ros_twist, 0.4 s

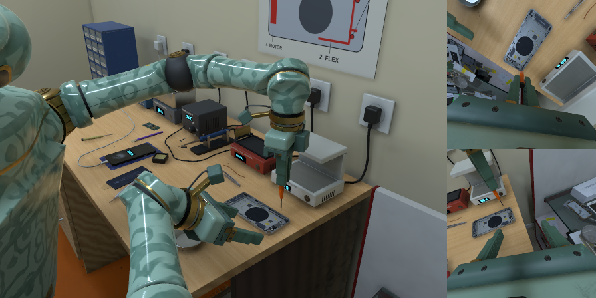R 555 43 83, 73 38 -56, 46 -89 1, 80. L 648 153 116, 0 0 -100, 51 86 0, 10. Base. Camera 520 -506 529, 0 89 -46, 100 -1 -2

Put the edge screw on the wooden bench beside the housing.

right_twist: {linear: {x: 0.000, y: 0.000, z: 0.000}, angular: {x: 0.00, y: 0.00, z: 0.00}}
right_gripper: {position: 0.080}
left_twist: {linear: {x: -0.027, y: -0.005, z: 0.089}, angular: {x: 0.00, y: 0.00, z: 0.00}}
left_gripper: {position: 0.000}
cmd_vel: {linear: {x: 0.000, y: 0.000}, angular: {z: 0.000}}
